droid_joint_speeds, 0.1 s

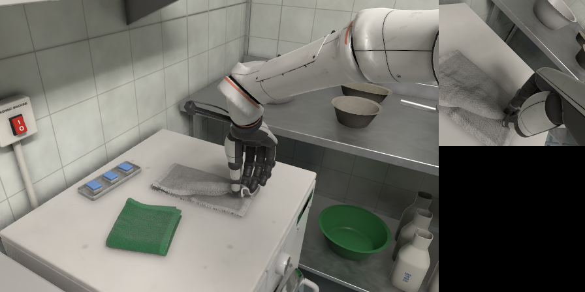R joints -20 21 97 -41 55 51, 653 171 45, -17 9 -98, 86 -47 -19, 0, tips 21 53 178, 27 75 179, 6 72 178, -18 70 173, -39 73 155. Torso joints 431. Camera -22 363 546, 85 -18 -49, -19 -98 2

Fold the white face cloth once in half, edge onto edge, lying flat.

[0.25, 0.31, -0.61, 0.52, 0.68, -0.96, 1.00, 0.000, 0.000, 0.000, 0.000, 0.000, 0.000, 0.000, 0.000, 0.000, 0.000, 0.000, 0.000, 0.000, 0.000, 0.000, 0.000]
